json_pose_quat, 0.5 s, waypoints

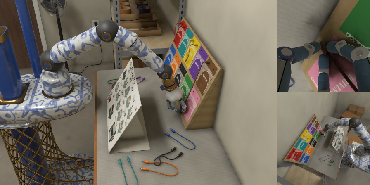R 681 -118 59, 37 0 -93, 93 1 37, 13, tips 0 -15 147, 12 7 147, -13 7 147. Base. Camera 334 -1228 963, 10 81 -57, 99 -12 -1
{"arm": {"position": [0.681, -0.118, 0.059], "rotation": [0.135, 0.692, 0.696, 0.133], "gripper": 0.013, "thumb": [0.000, -0.015, 0.147], "index": [0.012, 0.007, 0.147], "middle": [-0.013, 0.007, 0.147]}, "base": [0.000, 0.000, 0.000]}

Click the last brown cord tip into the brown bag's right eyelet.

{"arm": {"position": [0.682, -0.118, 0.052], "gripper": 0.017, "thumb": [0.000, -0.017, 0.147], "index": [0.014, 0.008, 0.147], "middle": [-0.014, 0.008, 0.147]}}
